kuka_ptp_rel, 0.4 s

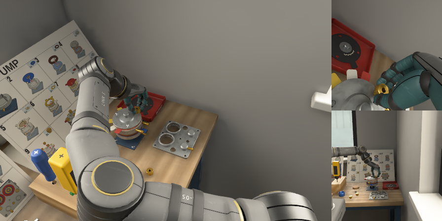R joints -25 75 -85 82 43 68 62, 479 -263 107, 1 1 -100, -36 -93 -1, 11, tips 10 27 105, 20 50 105, 6 52 106. Torso joints 573. Base. Camera 143 204 638, 33 -64 -69, -90 -43 -3

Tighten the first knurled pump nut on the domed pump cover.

PTP_REL {A1 24.25, A2 2.98, A3 3.92, A4 -37.67, A5 3.94, A6 33.36, A7 41.44}
GRIP(0.0)
SET_thumb({thumb_x 1.6, thumb_y 0.0, thumb_z -0.6})
SET_middle({middle_x 0.3, middle_y -2.3, middle_z -1.5})
